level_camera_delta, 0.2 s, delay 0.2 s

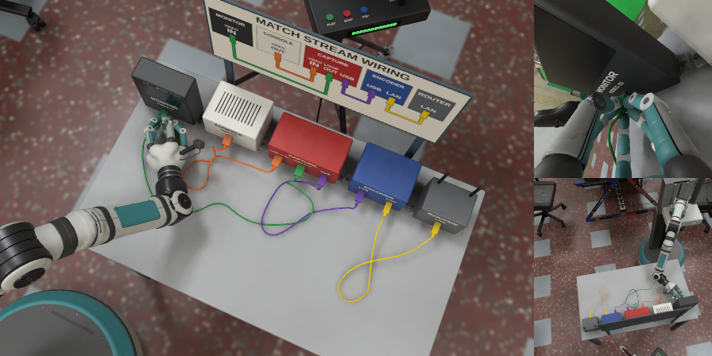R -272 1354 574, -19 20 96, -38 88 -26, 14, tips 0 -13 147, 13 -4 146, 8 12 146, -9 15 148, -15 -6 147. Base. Camera 1403, 0 95 30, 100 0 0

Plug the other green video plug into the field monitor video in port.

R501501501498500501486t500501500i499500500m499499499r501496499l502502499 B500500500
